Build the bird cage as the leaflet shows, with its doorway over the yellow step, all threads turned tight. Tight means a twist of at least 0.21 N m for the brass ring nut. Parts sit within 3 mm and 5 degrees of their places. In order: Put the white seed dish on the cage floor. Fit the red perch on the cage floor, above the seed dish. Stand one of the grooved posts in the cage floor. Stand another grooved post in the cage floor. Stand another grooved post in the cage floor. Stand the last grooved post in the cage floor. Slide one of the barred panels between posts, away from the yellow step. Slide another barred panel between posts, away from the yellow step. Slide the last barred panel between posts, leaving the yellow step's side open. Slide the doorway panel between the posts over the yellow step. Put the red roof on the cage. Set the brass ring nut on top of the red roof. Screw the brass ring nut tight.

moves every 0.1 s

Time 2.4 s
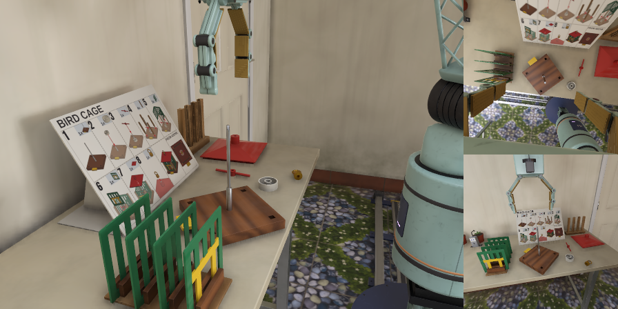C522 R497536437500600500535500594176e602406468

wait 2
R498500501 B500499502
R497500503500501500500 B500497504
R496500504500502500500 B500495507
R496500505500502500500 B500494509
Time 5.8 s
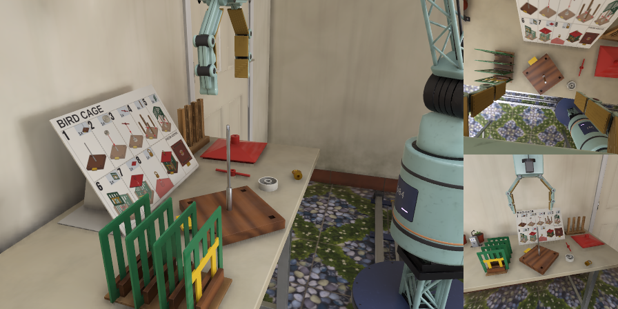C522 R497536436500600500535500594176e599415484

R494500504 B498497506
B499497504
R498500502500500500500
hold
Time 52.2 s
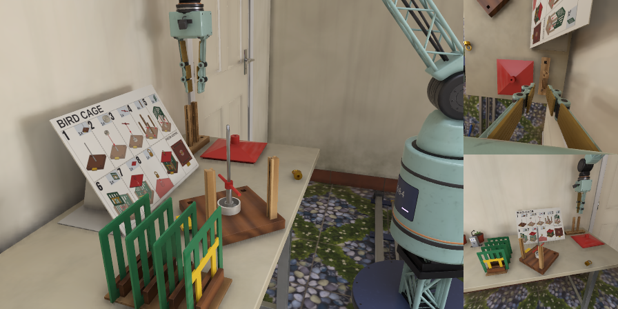C522 R467560565501600499407502537033e572430540

R496512510502498501500
R498507504
R499503501501500501500
hold
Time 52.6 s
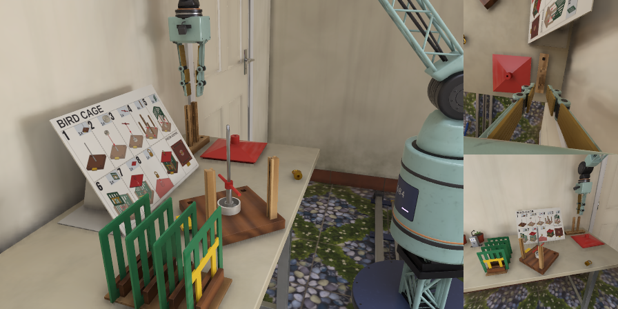C522 R465564568501600500406501535033e570432541

R500500500
hold
hold
R500509500
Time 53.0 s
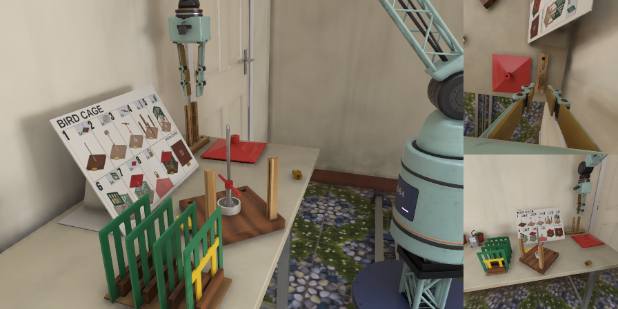C522 R465564568500600500406500535033e570432541

R500518499
R500523499
R500521500
R500519501
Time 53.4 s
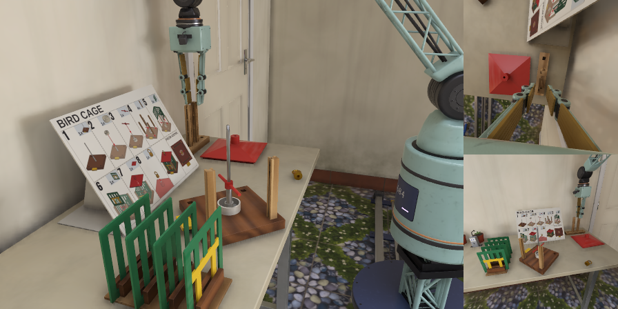C522 R466572567501600500406500535033e567434542

R500516500
R500509500
R500503500
hold
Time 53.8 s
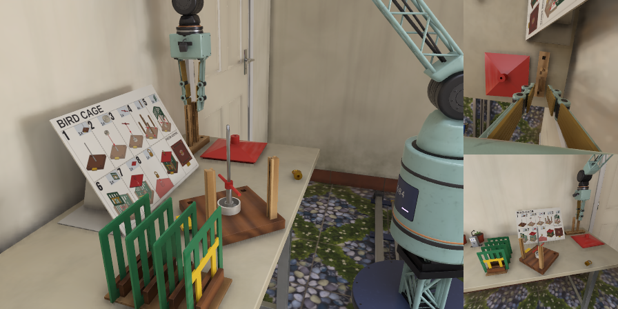C522 R466577568500600500406500535033e566435542

hold
R500500500500500500467
hold
hold
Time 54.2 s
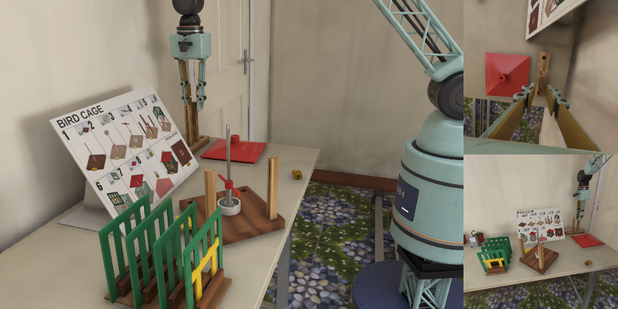C522 R466577568500600500406500535026e566435542

hold
hold
hold
R500498500
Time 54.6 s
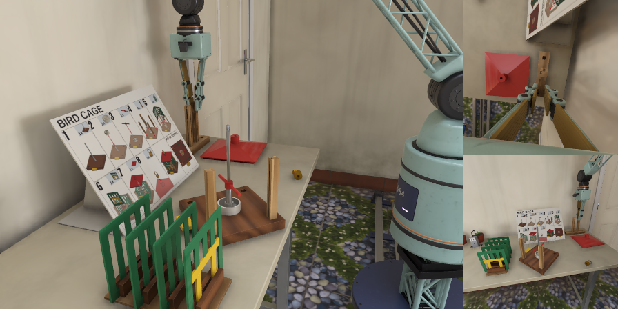C522 R466577568500600500406500535017e566435542

R500489500
R501480499
R509477492500498500500
R519481484500495500500
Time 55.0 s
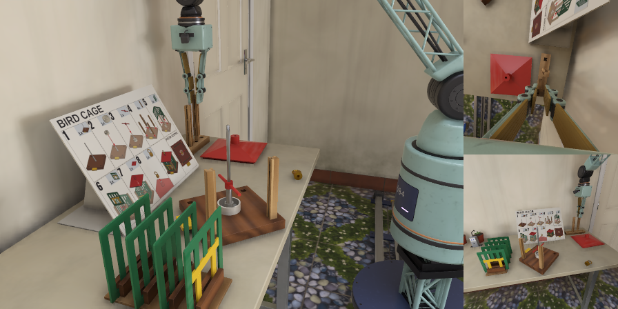C522 R468569565500600500406500533017e569432541

R531488475500493500500
R538495467500492499500
R537499460500490499500
R531499456499489498500
